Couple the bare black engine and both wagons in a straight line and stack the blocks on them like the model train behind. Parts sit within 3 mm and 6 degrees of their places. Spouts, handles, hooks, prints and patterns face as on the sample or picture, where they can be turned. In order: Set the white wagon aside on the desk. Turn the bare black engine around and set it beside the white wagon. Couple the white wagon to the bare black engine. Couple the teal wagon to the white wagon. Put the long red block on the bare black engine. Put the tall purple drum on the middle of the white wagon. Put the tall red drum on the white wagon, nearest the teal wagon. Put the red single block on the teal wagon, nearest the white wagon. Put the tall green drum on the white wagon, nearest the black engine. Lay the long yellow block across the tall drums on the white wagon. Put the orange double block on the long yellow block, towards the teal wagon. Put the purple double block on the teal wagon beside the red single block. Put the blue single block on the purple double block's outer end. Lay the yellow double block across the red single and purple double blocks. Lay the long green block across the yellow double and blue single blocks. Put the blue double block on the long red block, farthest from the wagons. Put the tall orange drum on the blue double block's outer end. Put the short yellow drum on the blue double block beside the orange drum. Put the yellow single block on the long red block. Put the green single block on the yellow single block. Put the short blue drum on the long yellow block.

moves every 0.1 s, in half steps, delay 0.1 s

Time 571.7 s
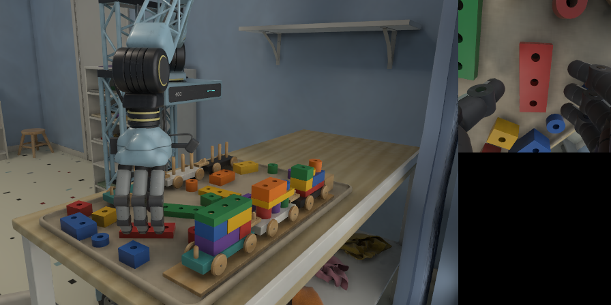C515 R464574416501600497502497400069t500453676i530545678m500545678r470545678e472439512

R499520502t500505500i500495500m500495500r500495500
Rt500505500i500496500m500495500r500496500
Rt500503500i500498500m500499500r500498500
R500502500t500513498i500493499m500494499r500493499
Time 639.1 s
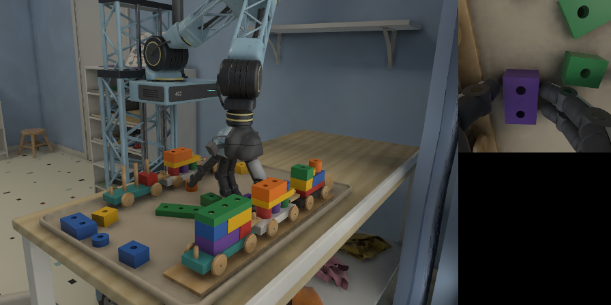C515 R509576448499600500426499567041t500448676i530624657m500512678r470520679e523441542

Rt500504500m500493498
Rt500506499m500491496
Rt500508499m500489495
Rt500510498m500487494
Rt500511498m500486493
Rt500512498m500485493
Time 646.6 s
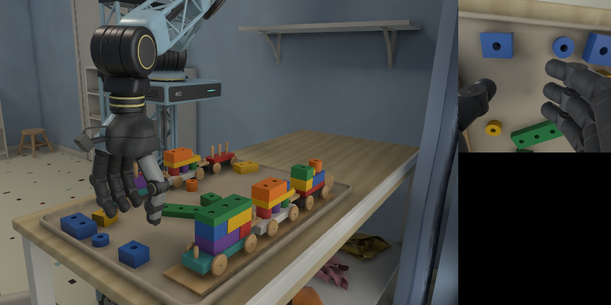C515 R460566403498600502418497558057t500441676i530521678m500521678r470520678e484458508

R523528434
R517520457
R509508480
hold
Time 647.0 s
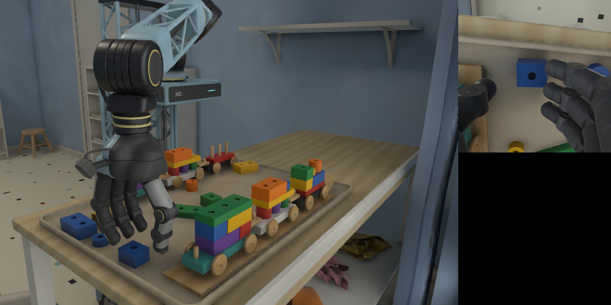C515 R464570393499600501418498557057t500441676i530521678m500521678r470520678e478470503

hold
hold
R500502500t500502500i500517500m500517500r500517500
Rt500505500
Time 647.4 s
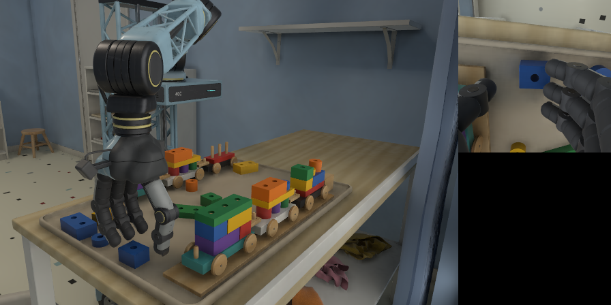C515 R464570393499600501418499557059t500441676i530523678m500523678r470523679e478470503

Rt500509500
R500502500t500511500
R498510499500498500500t500512500
R498520499t500512500
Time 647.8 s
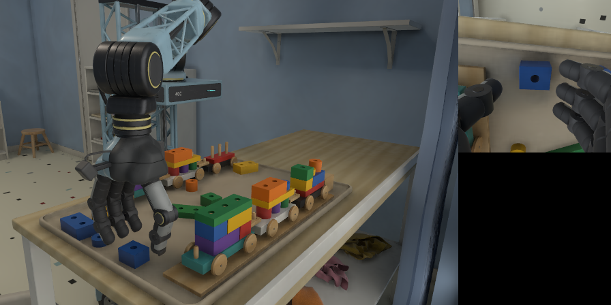C515 R464572393499600501418499557061t500453676i530537678m500537678r470537679e478471503

R498524499t500503500i500498500m500498500r500499499
R500522500t500511498i500493498m500493498r500494498
R502514501t500502500i500501500m500501500r500501500
Rt500502500i500501500m500501500r500501500
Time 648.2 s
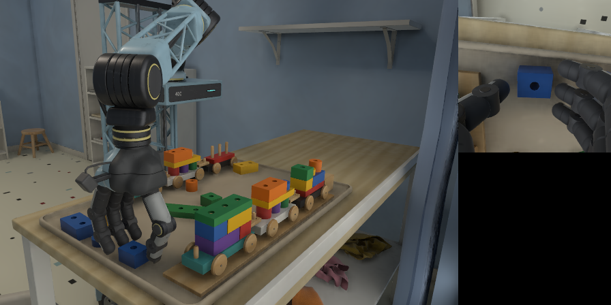C515 R464576393499600501418499557052t500460675i530534677m500535678r470535678e477473502

Rt500500501i500504501m500504501r500504501
R499502502r500502500
Rt500510500m500489500
hold
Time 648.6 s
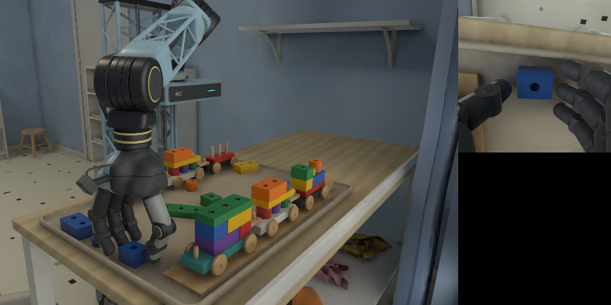C515 R464576393499600501418499557051t500461676i530537678m500535678r470537678e477473502

R500498500t500508500m500489500
hold
Rt500506500m500492499
Rt500508499m500488498
Rt500510499m500485497
Rt500512498m500484496
Rt500513497m500482494
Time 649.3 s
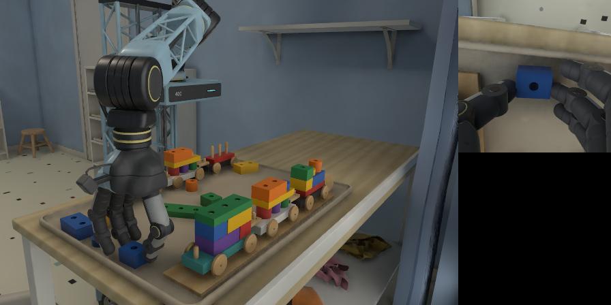C515 R464576393499600501418499557037t500468677i530537678m500528679r470538678e477473502

Rt500515495
hold
hold
R500490500
R498476505e510484507
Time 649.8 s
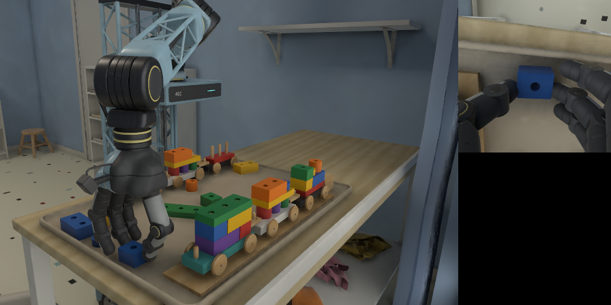C515 R464575393499600501418499557036t500469676i530537678m500529679r470538678e477473502

R491462525
R484456550
R476454573500502500500
R472456588500504500500
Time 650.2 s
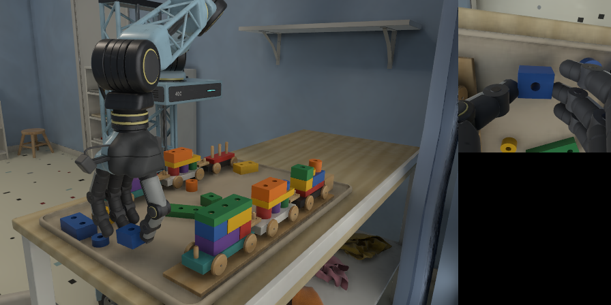C515 R460566404500600500418500557036t500470676i530537678m500529679r470538678e484459508

R469458600500504500500
R465456609502504501500
R462456614502504501500e527406562
R462456614502504501500
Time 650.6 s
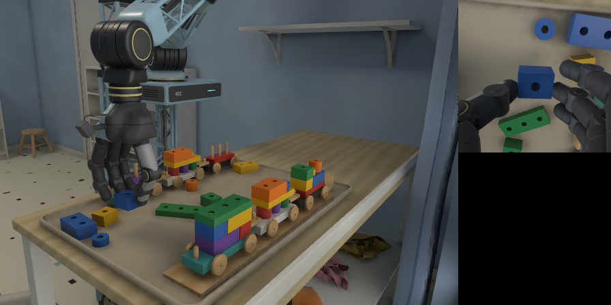C515 R453559423500600499420501560036t500470676i530537678m500529679r470538678e490437520

R464458615502504501500
R463458613
R464466606504504502500
R468474595
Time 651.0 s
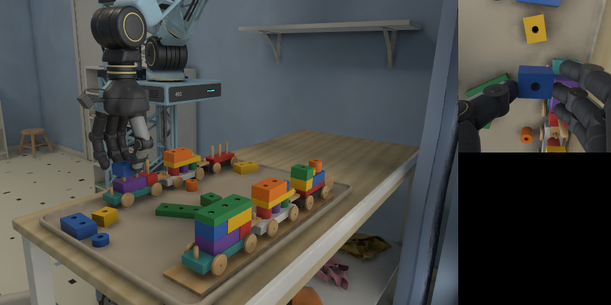C515 R446551447500600499421501562036t500470676i530537678m500529679r470538678e491420533

R477488571
R485500544
R493508521
hold
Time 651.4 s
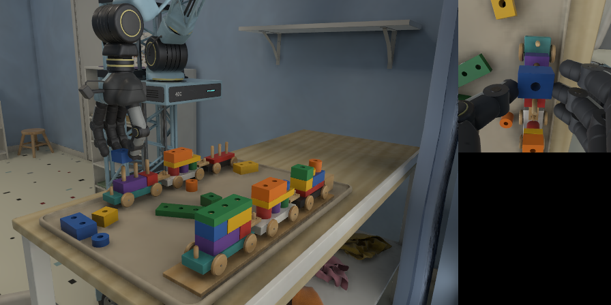C515 R442550457500600500421500562036t500470676i530537678m500529679r470538678e490414538

hold
hold
hold
hold
R500504500501500503500
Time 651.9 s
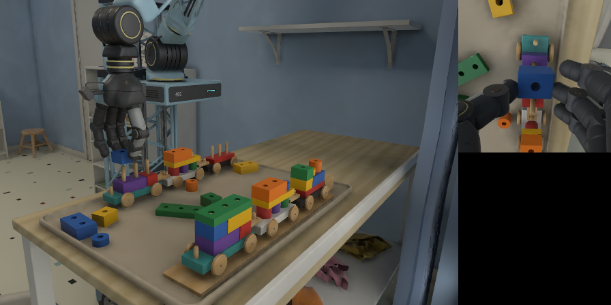C515 R442550457500600501422499562036t500470676i530537678m500529679r470538678e490414538

R501508498
R503516499501498503500
R500520500
R500532500
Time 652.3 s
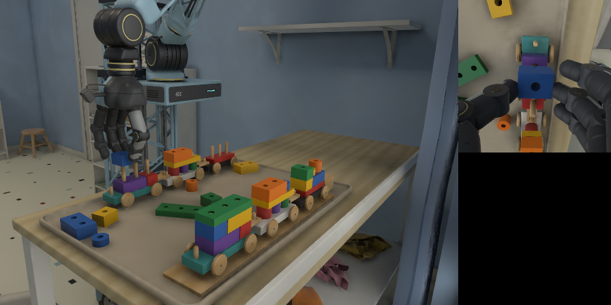C515 R442553457498600501421498561036t500470676i530537678m500529679r470538678e491416537

R500540500
R498542499
R498534499
R500520500
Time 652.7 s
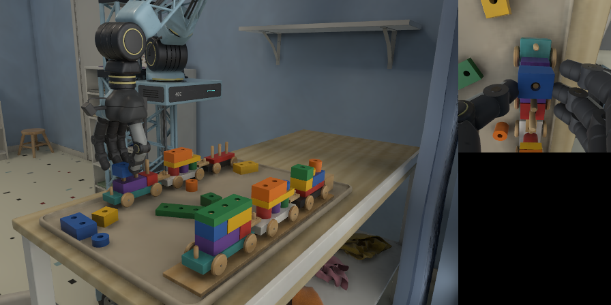C515 R442560457498600501421497561036t500470676i530537678m500529679r470538678e491420533

hold
hold
hold
Rt500499500m500496499
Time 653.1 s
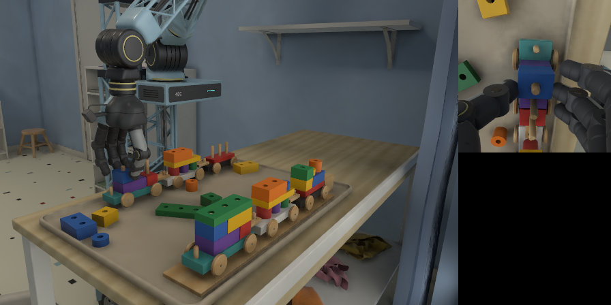C515 R442562457498600501421498561036t500470676i530537678m500529679r470538678e491421532

R500498500t500499500m500499500
Rm500499500
R500498500i500501500m500501500r500501500
Rt500500499i500502500r500502500
R500496500m500501500
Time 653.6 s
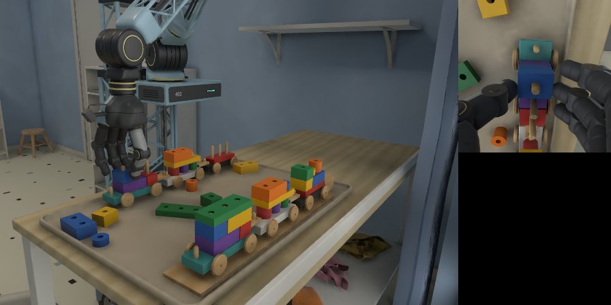C515 R442562457498600501421498561040t500468676i530538678m500531680r470538678e491421533

R500486500t500497500i500504500m500502500r500504500
R503472503t500492500i500505500m500506499r500505500
R514446513500494500500i500504500m500508498r500504500
R529428524500484500500i500501500m500505498r500501500e514452552
